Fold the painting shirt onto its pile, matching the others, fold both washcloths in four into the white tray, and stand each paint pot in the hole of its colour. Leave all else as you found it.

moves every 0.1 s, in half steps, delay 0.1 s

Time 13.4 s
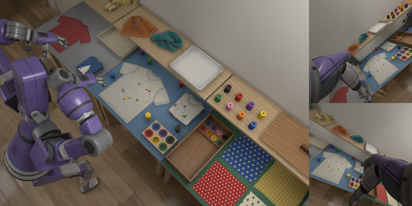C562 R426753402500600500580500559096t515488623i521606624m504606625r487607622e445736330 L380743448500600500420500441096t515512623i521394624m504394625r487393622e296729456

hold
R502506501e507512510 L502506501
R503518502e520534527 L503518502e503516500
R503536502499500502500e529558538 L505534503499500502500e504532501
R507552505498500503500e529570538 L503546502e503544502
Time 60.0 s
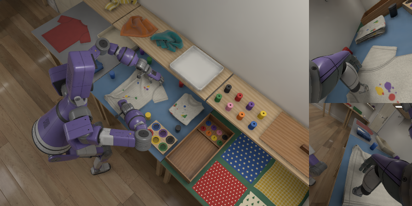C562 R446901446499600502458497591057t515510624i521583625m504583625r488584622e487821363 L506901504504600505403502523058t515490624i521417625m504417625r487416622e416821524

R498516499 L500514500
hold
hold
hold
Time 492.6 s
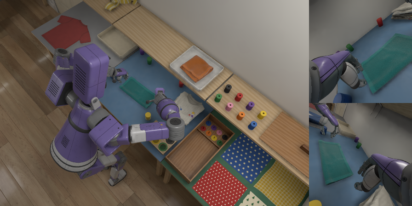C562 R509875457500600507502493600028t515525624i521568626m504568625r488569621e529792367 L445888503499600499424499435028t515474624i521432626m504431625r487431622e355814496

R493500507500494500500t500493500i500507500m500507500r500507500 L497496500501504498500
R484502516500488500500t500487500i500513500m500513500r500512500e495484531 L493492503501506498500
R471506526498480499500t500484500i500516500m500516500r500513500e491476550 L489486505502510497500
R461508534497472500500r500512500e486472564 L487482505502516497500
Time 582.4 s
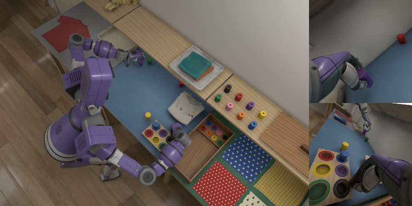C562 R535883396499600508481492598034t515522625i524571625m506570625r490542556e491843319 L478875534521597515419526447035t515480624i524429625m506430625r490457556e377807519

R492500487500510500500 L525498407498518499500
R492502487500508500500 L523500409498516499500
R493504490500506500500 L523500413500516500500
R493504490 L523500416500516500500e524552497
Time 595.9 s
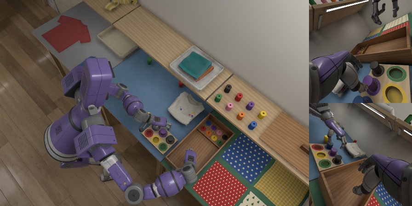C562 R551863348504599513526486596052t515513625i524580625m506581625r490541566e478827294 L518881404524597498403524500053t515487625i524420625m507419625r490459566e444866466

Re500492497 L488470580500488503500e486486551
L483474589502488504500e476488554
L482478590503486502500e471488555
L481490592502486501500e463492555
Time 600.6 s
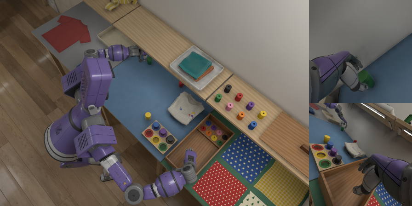C562 R551863348504599513526486596052t515513625i524580625m506581625r490541566e478826294 L493893557514598512424519437053t515487625i524420625m507419625r490459566e396839515

L500516500
L500508500
hold
L500500500
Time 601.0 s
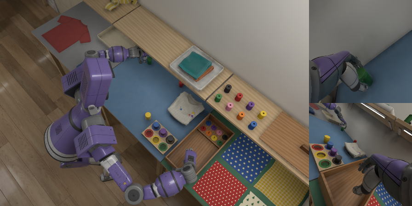C562 R551863348504599513526486596052t515513625i524580625m506581625r490541566e478826294 L493895557514598512424519437053t515487625i524420625m507419625r490459566e396840515

hold
Lt500497500i500503501m500503500
Lt500495500i500505501m500505500
Li500505500m500505500
Lt500495500i500506500m500505500
Lt500496500i500506500m500505500
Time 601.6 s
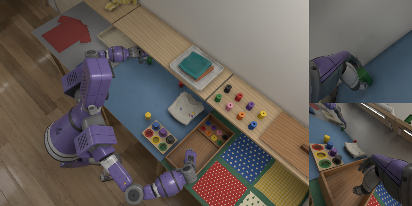C562 R551863348504599513526486596052t515513625i524580625m506581625r490541566e478826294 L493895557514598512424519437044t515483625i523424626m507424625r490459566e396840515

Lt500496500i500505500m500505500
Lt500496500i500506500m500505500
Lt500500499i500501500m500505500
Lt500496499i500503499m500501499
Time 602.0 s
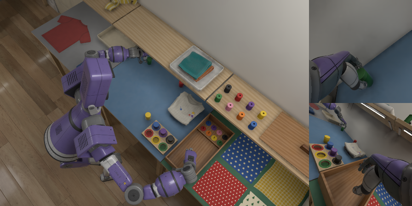C562 R551863348504599513526486596052t515513625i524580625m506581625r490541566e478826294 L493895557514598512424519437037t515481625i524429626m507430626r490459566e396840515

Lt501491499i500504499m500502499r500500498
Lt501486497i499506498m500503498r500500497
Lt501487498i499506499m500505499
Lt501487498i499507499r500500497
Lm499506499r500500497
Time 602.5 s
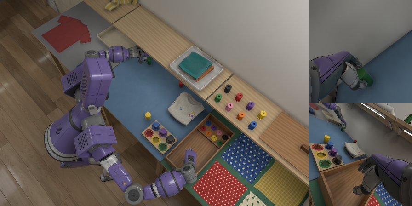C562 R551863348504599513526486596052t515513625i524580625m506581625r490541566e478826294 L493895557514598512424519437035t515479624i524429625m507429625r490459563e396840515

hold
Lr500500497
hold
hold
Lr500499498
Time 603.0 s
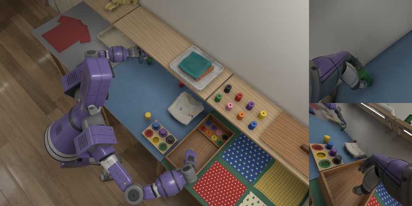C562 R551863348504599513526486596052t515513625i524580625m506581625r490541566e478826294 L493895557514598512424519437035t515479625i524430626m506430626r490459559e396840515

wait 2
Lr500499498
L500498500
L498482499
L497460493
L493442475500506500500
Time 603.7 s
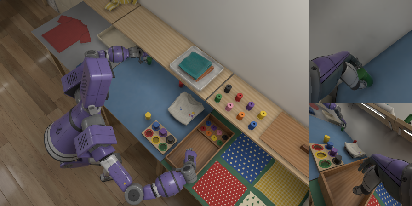C562 R551863348504599513526486596052t515513625i524580625m506581625r490541566e478826294 L493894556514598512424519437035t515479625i524430626m506430626r490458556e396839515

L488436455500512500500
L488444430500516500500
L493456414500516500500
L497470407500516500500
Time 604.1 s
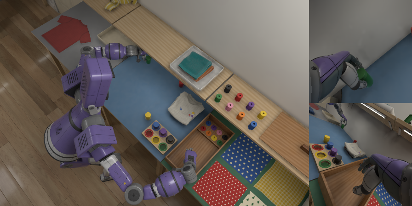C562 R551863348504599513526486596052t515513625i524580625m506581625r490541566e478826294 L491881546516598512420519444035t515479625i524430626m506430626r490458556e388831518

L501478410500516500500
L505486410499516502500
L509488408497516500500
L512490408498516499500t500488497i499507498m501505498r500499500e508508499
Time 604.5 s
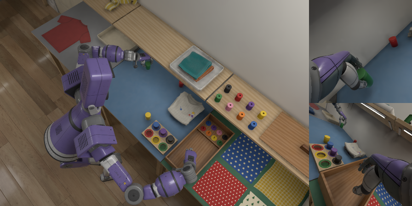C562 R551863348504599513526486596052t515513625i524580625m506581625r490541566e478826294 L491877529516598510414519452035t515479625i524430626m506430626r490458556e387829518

L512490408500516500500
L515490403500516500500
L517492404499514502500
L518492405500514500500
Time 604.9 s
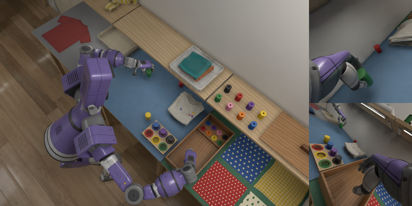C562 R551863348504599513526486596052t515513625i524580625m506581625r490541566e478826294 L493875510518598508410519462035t515480624i524430625m507430625r490457556e390833517

L518494402498516499500
L519496401498516499500
L516496401499516502500
L517496404499516502500e553538477
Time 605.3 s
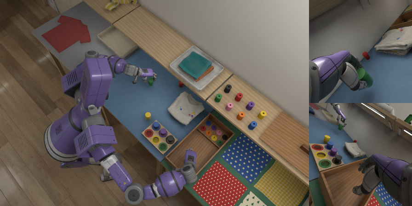C562 R551863348504599513526486596052t515513625i524580625m506581625r490541566e478826294 L497874490519598506406520471035t514480624i524430625m507430625r490457556e398842514

L516498406500516500500e553534477
L516500406500516500500e555536471
L515500403500514500500e557538465
L514500404500514500500
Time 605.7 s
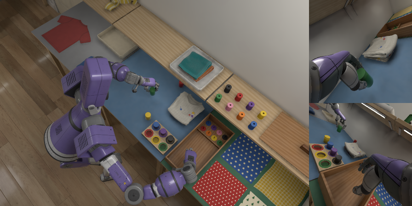C562 R551863348504599513526486596052t515513625i524580625m506581625r490541566e478826294 L500874470519598504403519482035t514480624i524430625m507430625r490457556e409850508

L513500406500514500500
L513500406500514500500
L513500406500514500500
L514500404498514499500
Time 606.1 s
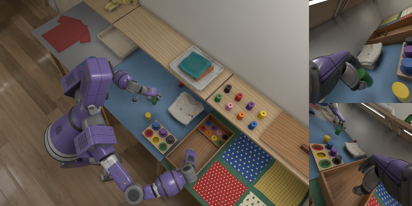C562 R551863348504599513526486596052t515513625i524580625m506581625r490541566e477826294 L503874451519598502402519491035t514480624i524430625m507430625r490457556e421857499

L513500406498514499500t502487498e556518449
L514502404500514500500e557514447
L516500408500514500500e555510443
L517500407500514500500e552510441
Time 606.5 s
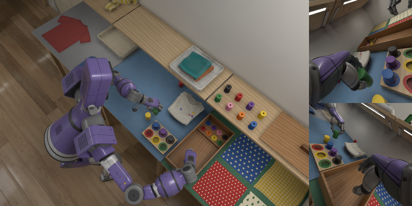C562 R551863348504599513526486596052t515513625i524580625m506581625r490541566e478826294 L506874431519598500402519501035t515480624i524430625m507430625r490457556e432861488

L516500406500514500500e550506437
L517502407499514502500e545504436
L519500408497512500500e544500435
L522502403497510500500
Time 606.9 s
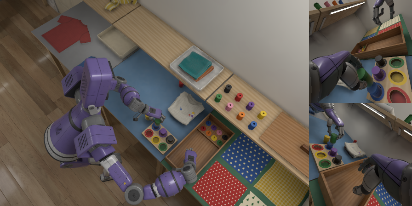C562 R551863348504599513526486596052t515513625i524580625m506581625r490541566e478826294 L509874412519598499402519511035t515480624i524430625m507430625r490457556e442863476

L524502401498510499500
L526506401498510499500
L526510408497510500500
L521526419497508500500e524490446
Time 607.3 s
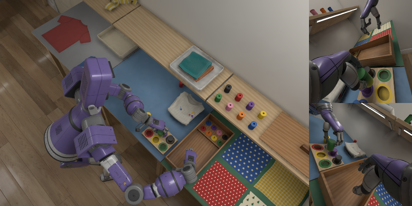C562 R551863348504599513526486596052t515513625i524580625m506581625r490541566e478826294 L514875392518598496403519517035t515480624i524430625m507430625r490457556e450863461

L516542436e522482469
L509552463e516482494
L505550486e509488511
L502534501e504494515
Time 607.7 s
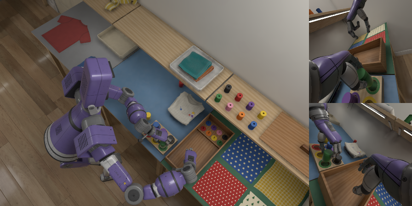C562 R551863348504599513526486596052t515513625i524580625m506581625r490541566e477826294 L517882378518598495404519521035t515480624i524430625m507430625r490457556e455860453

Le501498508
L499500502500502500500
hold
hold
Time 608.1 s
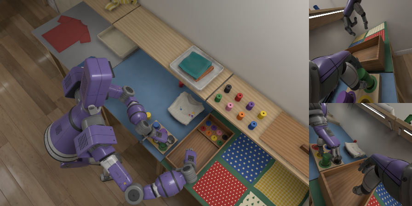C562 R551863348504599513526486596052t515513625i524580625m506581625r490541566e478826294 L517887378518598495404519521035t515480624i524430625m507430625r490457556e456859455

L500500500
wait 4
L500504503
L500508503
L500512503
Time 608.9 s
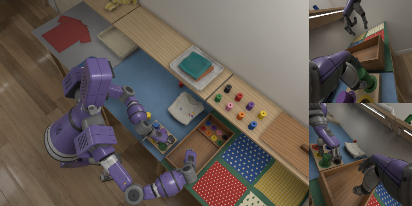C562 R551863348504599513526486596052t515513625i524580625m506581625r490541566e478826294 L517887378518598495404519521035t515480624i524430625m507430625r490457556e455859455

L499514502
L500516500
L502516501
L500514500
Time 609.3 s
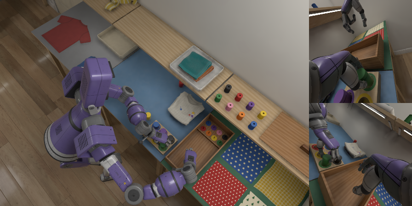C562 R551863348504599513526486596052t515513625i524580625m506581625r490541566e478826294 L517890379518598495404519521035t515480624i524430625m507430625r490457556e454860455

L500514500
L500512500
L500510500
L500506500
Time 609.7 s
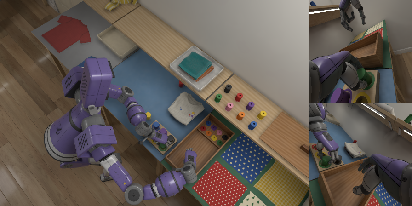C562 R551863348504599513526486596052t515513625i524580625m506581625r490541566e478826294 L517893379518598495404519521035t515480624i524430625m507430625r490457556e453861455

hold
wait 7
Lt500493499i500503499m500503499
Lt500499500i500501500m500501500
Lt500501500i500499500m500499500
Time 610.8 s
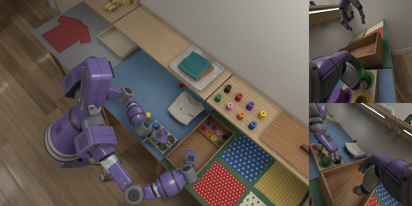C562 R551863348504599513526486596052t515513625i524580625m506581625r490541566e478826294 L517893379518598495404519521035t515480624i524430625m507430625r490457556e453861455

Lt500501500i500498500m500498500
Lt500502500i500498500m500497500
Lt500502500i500497500m500497500
Lt500507500i500492500m500492500r500501503
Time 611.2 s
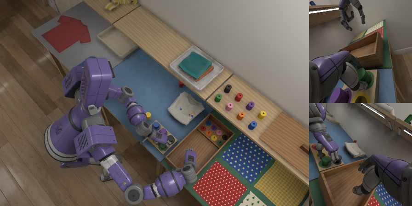C562 R551863348504599513526486596052t515513625i524580625m506581625r490541566e478826294 L517893379518598495404519521039t515482624i524428625m507428625r490457556e453861455

Lt500505500r500501505
Lt500503500r500501505
Lr500501505
Lr500501505
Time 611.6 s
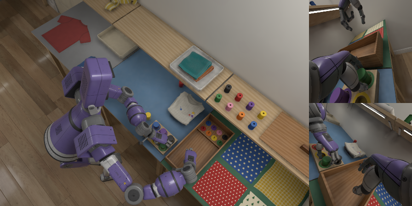C562 R551863348504599513526486596052t515513625i524580625m506581625r490541566e478826294 L517893379518598495404519521052t515487625i524421625m507420625r490458560e453861455

Lr500501504
L500496500r500501503
L500488500m499500500
L500478500
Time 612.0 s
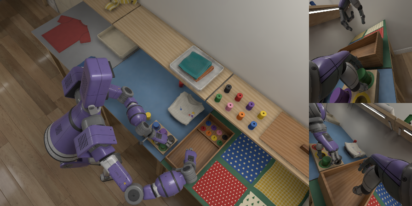C562 R551863348504599513526486596052t515513625i524580625m506581625r490541566e478826294 L517893379518598495404519521052t515487625i524420625m507420625r490459565e453861455

L500468500
L500460500
L500454500
L500460500e514482500
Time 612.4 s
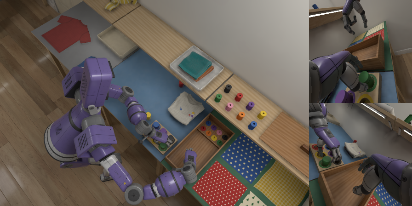C562 R551863348504599513526486596052t515513625i524580625m506581625r490541566e478826294 L517887379518598495404519521052t515487625i524420625m506420625r490460566e455860455

L500478500e512486501
hold
hold
hold
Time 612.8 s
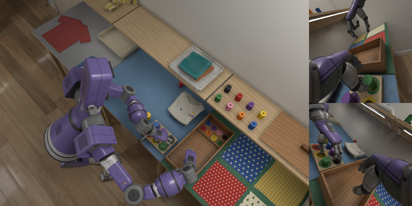C562 R551863348504599513526486596052t515513625i524580625m506581625r490541566e477826294 L517882379518598495404519521052t515487625i524420625m506420625r490460566e457857455

L497490518500496500500
R499500502 L497480539501492498500
R497500505 L495468565501490498500
R493502510 L495464580501488498500
R491502513 L495468587501486498500e487490560
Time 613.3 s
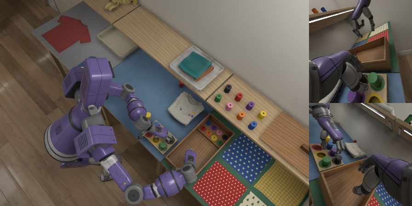C562 R551863348504599513526486596052t515513625i524580625m506581625r490541566e477826294 L517878386519598496403519517052t515487625i524420625m506420625r490460566e456857460

R488502516 L495476587501484498500e484490560
R487502518 L497484591502484497500
R481504523 L497492591501484498500
R476506530 L495498593501484498500
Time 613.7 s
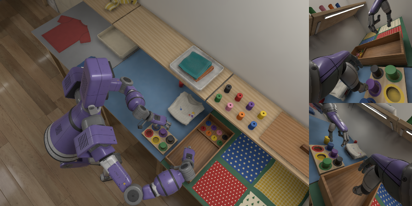C562 R549863351504599513526486596052t515513625i524580625m506581625r490541566e477826293 L516873404521598498403521507052t515487625i524420625m506420625r490460566e452856472

R472506536 L498498596501482498500
R464506543499500502500 L499498598501482498500e461490561
R460506550 L500498596501482498500e461486558
R459508554 L505498597501482498500e462486554
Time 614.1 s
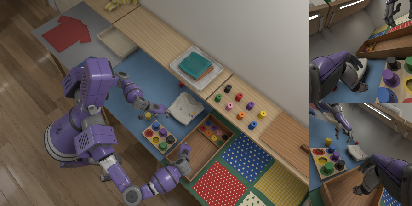C562 R543864359504599513526487596052t515513625i524580625m506581625r490541566e475826292 L516872423522597501403522496052t515487625i524420625m506420625r490460566e444855484

R458508556498500499500 L507500591501484498500e463490545
R455510556 L514500591500482497500e467488540
R454508561 L518500589500482497500
R453510562499500502500 L523502585501482498500
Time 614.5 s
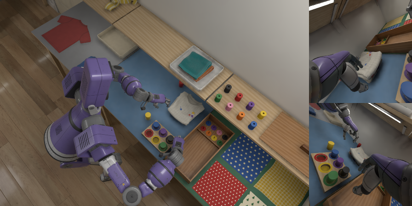C562 R534866370504599511526488596052t515513625i524580625m506581625r490541566e474826291 L517872443524597504404524484052t515487625i524420625m506420625r490460566e437853494

R451510568 L526504587501484498500
R449512572 L531506588500484500500
R444514578 L535506589500482500500
R446514579 L538508584501482498500e498486513
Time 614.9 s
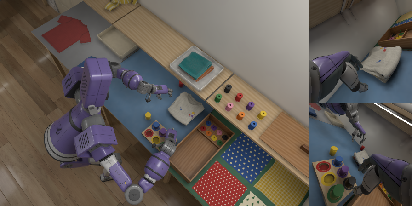C562 R524868384503599511526489596052t515513625i524580625m506581625r490541566e477830295 L523873461523597507407525472052t515487625i524420625m506420625r490460566e432850499

R445514581499500502500 L539510579501482498500
R444516583 L543510575501482498500
R449516579 L542510565501484498500
R447522578 L547512558501486498500
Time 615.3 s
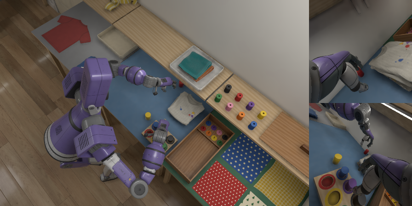C562 R513871400503599510527490596052t515513625i524580625m506581625r490541566e482839303 L531874477523597510411525461052t515487625i524420625m506420625r490460566e433848500

R448524576498500499500e521542564 L548516554501490498500
R451528576 L547520548501492498500
R454530575 L544520546501492498500
R452536574499500502500 L543522543501492498500
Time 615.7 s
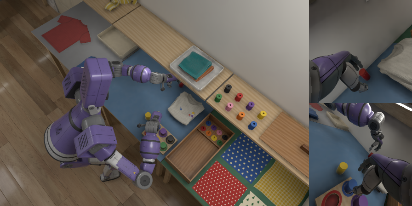C562 R503876416503600509527490596052t515513625i524580625m506581625r490541566e486848316 L540878489522597512415526454052t515487625i524420625m506420625r490460566e438847498

R453538572 L541524542500492500500
R461532561 L534522534500492500500
R472524546 L526516526e520490490
R485514524 L513510512501498498500
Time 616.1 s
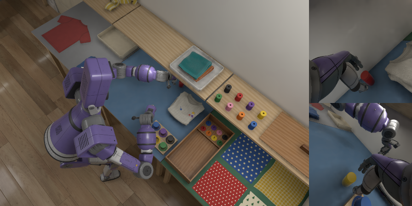C562 R494883430502600508527491596052t515513625i524580625m506581625r490541566e486857331 L549882497521597514418525449052t515487625i524420625m506420625r490460566e444846494

hold
hold
L498500499
hold
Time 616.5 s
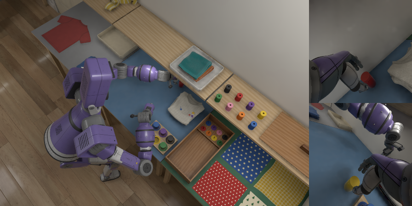C562 R492885433503600508527491596052t515513625i524580625m506581625r490541566e486859334 L550883499522597514418526449052t515487625i524420625m506420625r490460566e445845493

hold
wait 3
R498502499 L510502510
R498506499 L519506518
R500512500 L520510520
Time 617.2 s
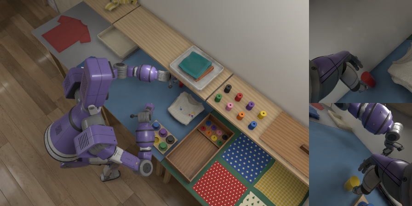C562 R492885433503600509527491596052t515513625i524580625m506581625r490541566e485859334 L551884500522597514418526448052t515487625i524420625m506420625r490460566e445845493

R500516500 L516514516
R500520500 L510520510
R500524500 L505528503
R500526500 L500534500
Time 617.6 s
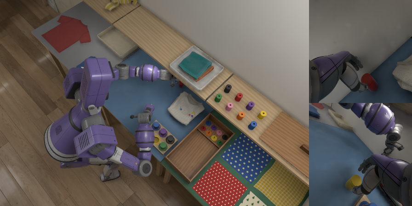C562 R492888433503600509527491596052t515513625i524580625m506581625r490541566e484860333 L554887503522597514418526448052t515487625i524420625m506420625r490460566e448844490

R500526500 L500534500
R500522500 L500528500
R500520500 L500522500
R500514500 L500514500
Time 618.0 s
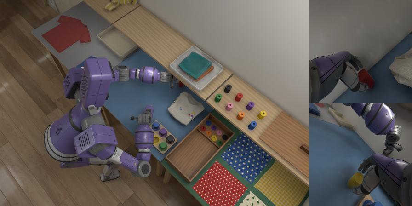C562 R492893433503600509527491596052t515513625i524580625m506581625r490541566e482862333 L554893503522597514418526448052t515487625i524420625m506420625r490460566e449847488

R500510500 L500510500
hold
hold
hold
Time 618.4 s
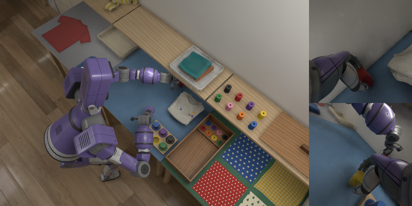C562 R492895433503600509527491596052t515513625i524580625m506581625r490541566e482863332 L554895503522597514418526448052t515487625i524420625m506420625r490460566e449847488

Rt500505500i500495500m500495500 Lt500495500i500505500m500505500
hold
Rt500505500i500495500m500495500 Lt500495500i500505500m500505500
Rt500505500i500495500m500495500 Lt500495500i500505500m500505500
Ri500495500m500495500 Lt500496500i500505500m500505500
